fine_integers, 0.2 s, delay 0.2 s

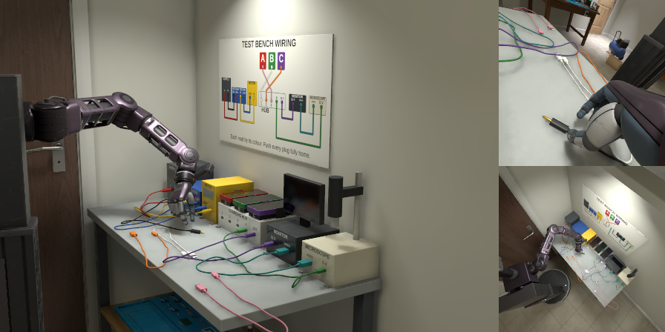R 125 -541 39, -21 -23 -95, -74 67 0, 10, tips 13 23 104, 13 56 105, 6 36 62, -8 34 55, -18 33 51. Base. Camera -1525 -299 523, 95 -25 -19, -25 -97 0
12455,-54085,3945,11563,-26034,1825,1011,1268,2343,10399,1312,5597,10522,558,3632,6207,-834,3395,5520,-1804,3261,5053,0,0,0

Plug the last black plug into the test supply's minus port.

11590,-55013,1446,11587,-26029,1859,946,1265,2354,10397,1270,5560,10556,553,3628,6195,-838,3399,5517,-1786,3254,5057,4,-2,1
